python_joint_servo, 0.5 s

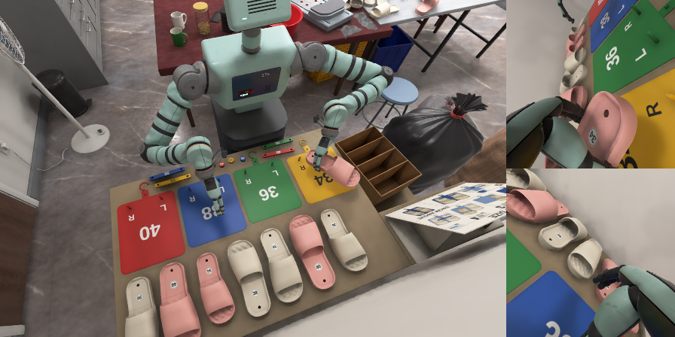R joints 27 48 -9 134 80 -123 85, 446 -256 926, 0 0 -100, 100 0 0, 81, tips 13 -16 100, 18 95 101, 3 95 102. L joints 43 73 -45 141 64 -74 42, 404 184 897, 24 18 -95, -61 79 0, 70, tips 13 1 105, 17 -81 106, 3 -83 105. Torso joints 222. Base. Camera 800 -242 1715, -48 16 -86, 31 95 0
right.servo_j([0.474, 0.840, -0.151, 2.330, 1.391, -2.153, 1.490])
right.gripper.move(0.081)
right.move_thumb(0.013, -0.016, 0.100)
right.move_index(0.018, 0.095, 0.101)
right.move_middle(0.003, 0.095, 0.102)
left.servo_j([0.749, 1.279, -0.787, 2.462, 1.123, -1.289, 0.741])
left.gripper.move(0.070)
left.move_thumb(0.013, 0.001, 0.105)
left.move_index(0.017, -0.081, 0.106)
left.move_middle(0.003, -0.083, 0.105)
torso.move(0.222)
base.move(0.000, 0.000, 0.000)

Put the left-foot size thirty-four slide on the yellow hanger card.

right.servo_j([0.475, 0.840, -0.152, 2.329, 1.390, -2.153, 1.490])
left.servo_j([0.627, 1.616, -0.760, 2.414, 1.437, -0.716, -0.108])
left.gripper.move(0.055)
left.move_thumb(0.014, -0.044, 0.098)
left.move_index(0.017, -0.051, 0.105)
left.move_middle(0.003, -0.065, 0.104)
